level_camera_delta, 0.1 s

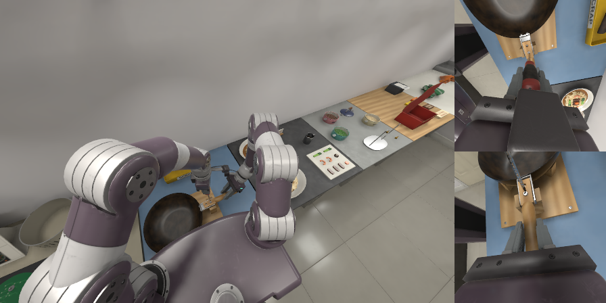R -13 780 313, -58 72 -38, -42 14 90, 27. L -92 622 281, 0 100 1, -2 -1 100, 30. Base. Camera 892, 0 79 61, 100 0 0

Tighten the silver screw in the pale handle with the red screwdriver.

R500499500500500500490 L500500499500500500491 B500500500
